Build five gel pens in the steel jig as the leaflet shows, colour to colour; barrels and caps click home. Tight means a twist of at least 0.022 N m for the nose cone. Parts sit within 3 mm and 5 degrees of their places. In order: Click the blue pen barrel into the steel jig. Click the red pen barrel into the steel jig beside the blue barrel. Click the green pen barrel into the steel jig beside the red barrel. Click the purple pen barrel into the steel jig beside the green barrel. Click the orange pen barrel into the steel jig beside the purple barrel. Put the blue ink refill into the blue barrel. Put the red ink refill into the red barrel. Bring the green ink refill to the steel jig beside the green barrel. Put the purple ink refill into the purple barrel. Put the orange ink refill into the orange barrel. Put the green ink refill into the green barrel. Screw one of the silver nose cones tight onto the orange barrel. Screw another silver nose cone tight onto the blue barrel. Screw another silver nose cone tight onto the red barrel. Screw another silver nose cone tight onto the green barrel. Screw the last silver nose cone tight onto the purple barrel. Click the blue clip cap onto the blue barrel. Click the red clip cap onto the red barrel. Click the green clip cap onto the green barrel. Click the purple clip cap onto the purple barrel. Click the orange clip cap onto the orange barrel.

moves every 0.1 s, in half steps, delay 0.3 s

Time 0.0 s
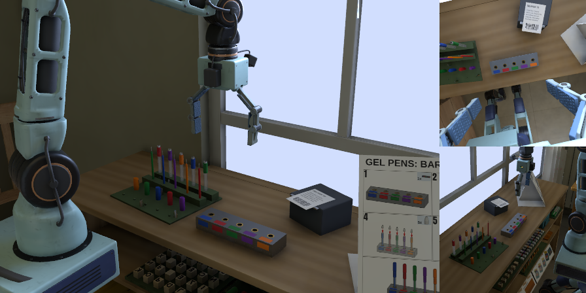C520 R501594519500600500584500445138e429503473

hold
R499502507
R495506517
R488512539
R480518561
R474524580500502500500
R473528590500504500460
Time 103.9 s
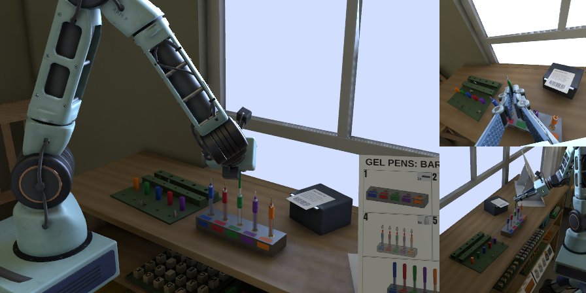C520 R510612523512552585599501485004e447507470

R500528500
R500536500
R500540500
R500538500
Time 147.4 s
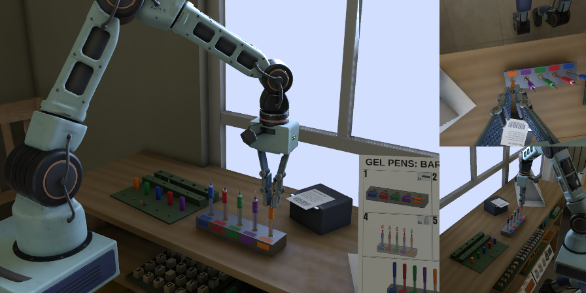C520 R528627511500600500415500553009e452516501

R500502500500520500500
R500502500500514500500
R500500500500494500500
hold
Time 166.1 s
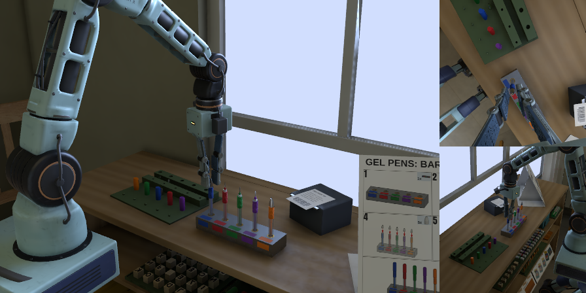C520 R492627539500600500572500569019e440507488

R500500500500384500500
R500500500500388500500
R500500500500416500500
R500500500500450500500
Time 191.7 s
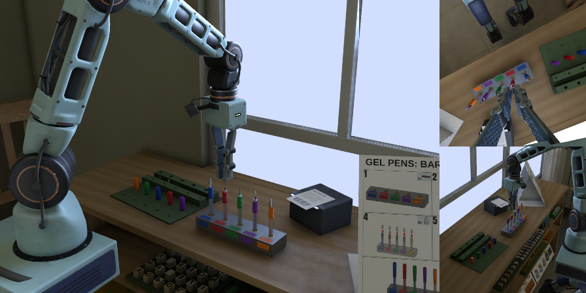C520 R501620532500600500434500575010e449508475

R500524500
R500522500
R499518499
R500512500
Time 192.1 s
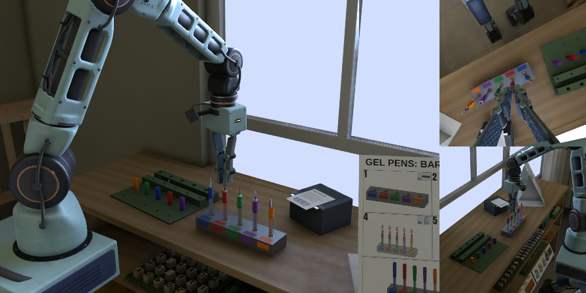C520 R501624532500600500434500575010e451509475

R500506500
hold
hold
R500502500500524500500
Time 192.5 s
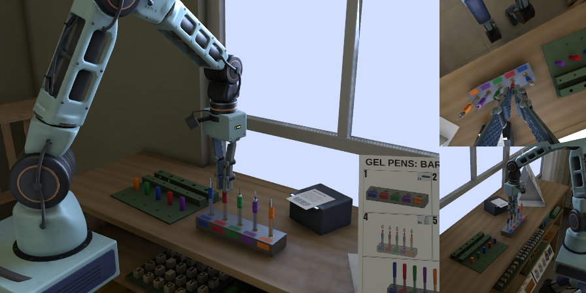C520 R501627532500600500434500575009e453509476

R500502500500552500500
R500502500500582500500
R500502500500606500500
R500502500500616500500
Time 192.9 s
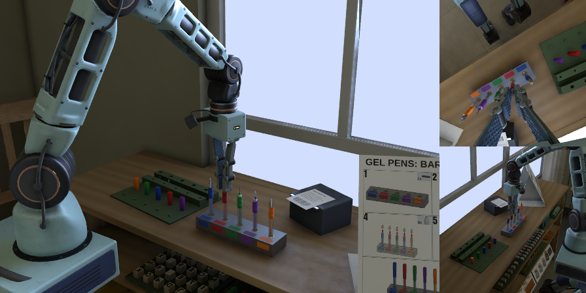C520 R501627532500600500443500582009e452509476

R500502500500614500500
R500502500500586500500
R500502500500556500500
R500502500500542500500
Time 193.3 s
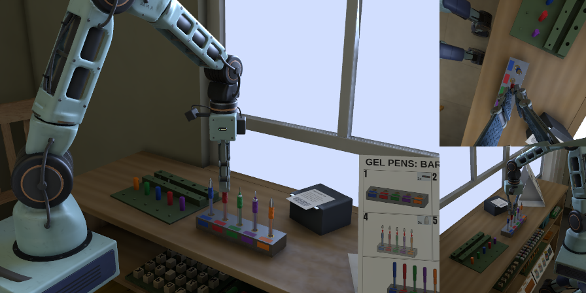C520 R501627532500600500516500599009e450509479

R500502500500540500500
R501502501500540500500
R501502501500544500500
R500502500500572500500
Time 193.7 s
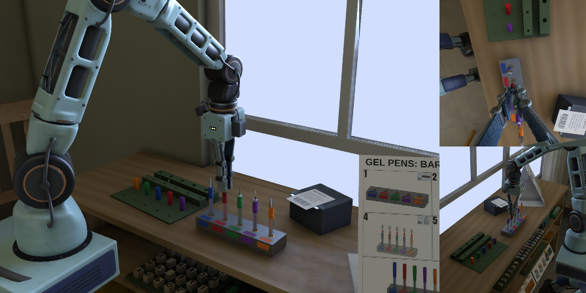C520 R501627532500600500556500583009e449508481

R500502500500602500500
R500502500500614500500
R501502501500618500500
R501502501500618500500
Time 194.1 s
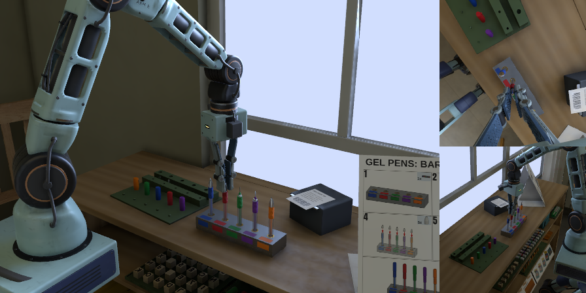C520 R501627532500600500587500550009e448508482

R501502501500616500500
R500502500501616499500
R500500500501618499500
R500500500500618500500
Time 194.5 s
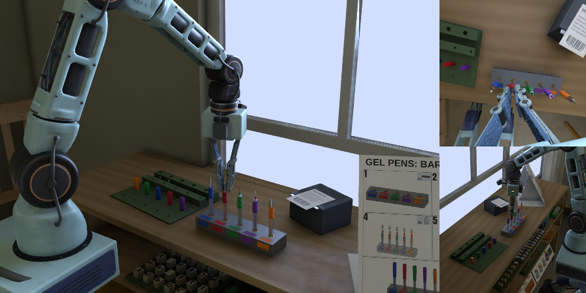C520 R501627532500600500594500466009e446508485

R501500501500618500500
R500500500500618500500
R500500500501616499500
R500500500501618499500
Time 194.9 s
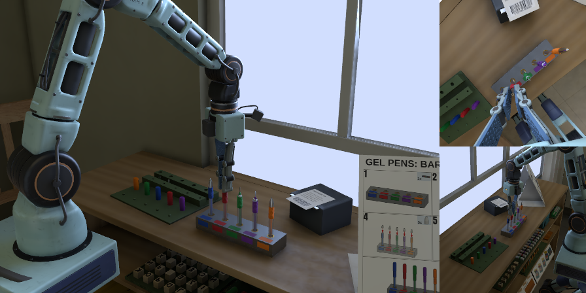C520 R501627532500600499534499406009e444508487

R500500500501616499500
R500500500500618500500
R500500500500610500500
R500500500501584499500
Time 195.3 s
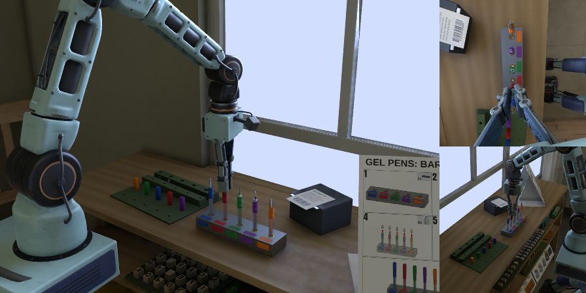C520 R501627532500600500450500414009e442508490

R500500500501556499500
R500500500500542500500
R500500500500538500500
R500500500500538500500
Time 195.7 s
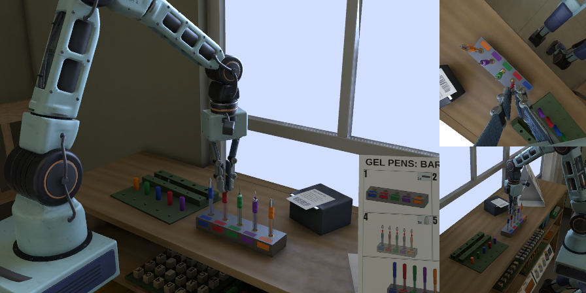C520 R501627532500600500405500467009e440508492

R500500500501544499500
R500500500500570500500
R500500500500598500500
R500500500500614500500e493500507
